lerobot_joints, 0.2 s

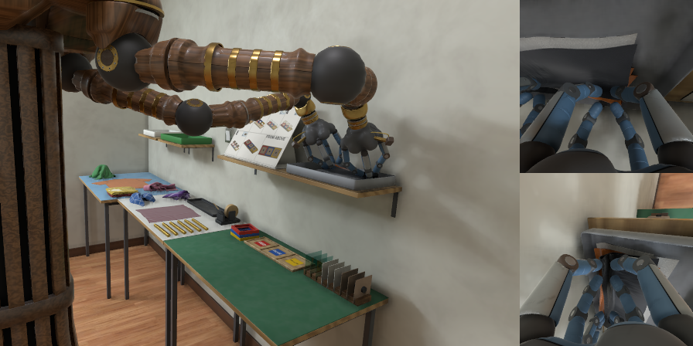R joints 61 88 -92 97 69 -63 -87, 846 -393 445, 52 3 -85, -54 79 -30, 29, tips 0 -25 178, 24 0 179, 0 24 179, -24 0 179. L joints -61 72 65 69 -51 -76 -53, 866 -222 447, 48 -22 -85, -48 75 -46, 30, tips 0 24 179, 24 0 179, 0 -25 179, -24 0 179. Torso joints 461. Base. Camera -210 -1042 627, 65 74 -17, 76 -65 5
{"right_j1.pos": 60.6, "right_j2.pos": 87.9, "right_j3.pos": -91.6, "right_j4.pos": 97.0, "right_j5.pos": 68.9, "right_j6.pos": -62.5, "right_j7.pos": -87.4, "right_grip.pos": 15, "right_thumb_x.pos": 0.0, "right_thumb_y.pos": -24.5, "right_thumb_z.pos": 178.3, "right_index_x.pos": 24.2, "right_index_y.pos": 0.0, "right_index_z.pos": 178.8, "right_middle_x.pos": -0.3, "right_middle_y.pos": 24.2, "right_middle_z.pos": 178.6, "right_ring_x.pos": -23.9, "right_ring_y.pos": 0.0, "right_ring_z.pos": 178.8, "left_j1.pos": -61.4, "left_j2.pos": 72.3, "left_j3.pos": 65.3, "left_j4.pos": 69.0, "left_j5.pos": -50.5, "left_j6.pos": -75.6, "left_j7.pos": -53.3, "left_grip.pos": 15, "left_thumb_x.pos": 0.0, "left_thumb_y.pos": 24.3, "left_thumb_z.pos": 179.0, "left_index_x.pos": 24.4, "left_index_y.pos": 0.2, "left_index_z.pos": 179.0, "left_middle_x.pos": 0.0, "left_middle_y.pos": -24.9, "left_middle_z.pos": 178.9, "left_ring_x.pos": -24.1, "left_ring_y.pos": 0.0, "left_ring_z.pos": 179.1, "t1.pos": 461.1, "forward.pos": 0.0, "left.pos": 0.0, "turn_left.pos": 0.0}

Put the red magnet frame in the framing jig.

{"right_j1.pos": 60.2, "right_j2.pos": 88.1, "right_j3.pos": -91.3, "right_j4.pos": 96.5, "right_j5.pos": 69.2, "right_j6.pos": -62.7, "right_j7.pos": -87.7, "right_grip.pos": 6, "right_thumb_x.pos": 0.0, "right_thumb_y.pos": -16.5, "right_thumb_z.pos": 175.3, "right_index_x.pos": 13.2, "right_index_y.pos": 0.0, "right_index_z.pos": 173.8, "right_middle_x.pos": -0.3, "right_middle_y.pos": 13.2, "right_middle_z.pos": 173.6, "right_ring_x.pos": -12.9, "right_ring_y.pos": 0.0, "right_ring_z.pos": 173.8, "left_j1.pos": -60.9, "left_j2.pos": 72.6, "left_j3.pos": 65.1, "left_j4.pos": 68.4, "left_j5.pos": -50.6, "left_j6.pos": -75.5, "left_j7.pos": -53.1, "left_grip.pos": 15, "left_thumb_x.pos": 0.0, "left_thumb_y.pos": 24.4, "left_thumb_z.pos": 179.3, "left_index_x.pos": 23.7, "left_index_y.pos": 0.2, "left_index_z.pos": 178.9, "left_middle_x.pos": 0.0, "left_middle_y.pos": -23.9, "left_middle_z.pos": 178.9, "left_ring_x.pos": -23.5, "left_ring_y.pos": -0.1, "left_ring_z.pos": 178.8, "t1.pos": 461.1, "forward.pos": 0.1, "left.pos": 0.1, "turn_left.pos": 0.0}
